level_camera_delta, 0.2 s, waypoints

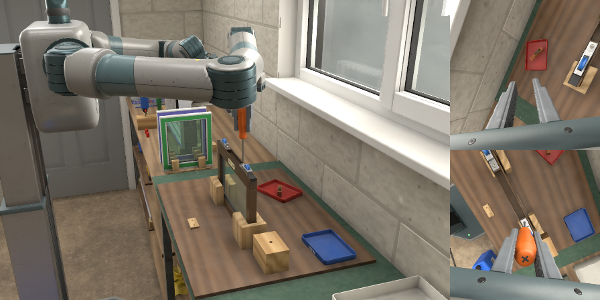R 48 410 1266, 2 100 2, 94 -1 -33, 27. L 21 428 1568, 55 83 3, -57 40 -72, 30. Base. Camera 782, -1 36 93, 100 1 0

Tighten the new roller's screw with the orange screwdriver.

R500503499500570499473 L500500500 B500500500
